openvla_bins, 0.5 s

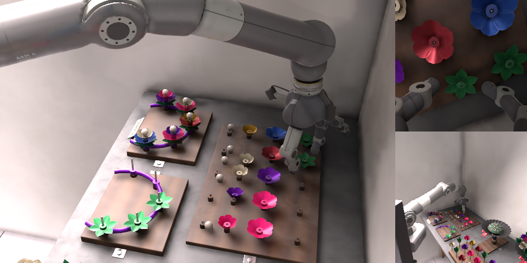R 247 54 1111, 9 82 57, 68 -47 56, 63, tips 0 -45 176, 30 125 157, 0 42 178, -30 124 157. Base. Camera 1565, 0 -79 -61

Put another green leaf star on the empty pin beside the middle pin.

128 132 131 128 128 128 65 128 139 128 128 128 128 128 117 128 128 128 128 128 128 128
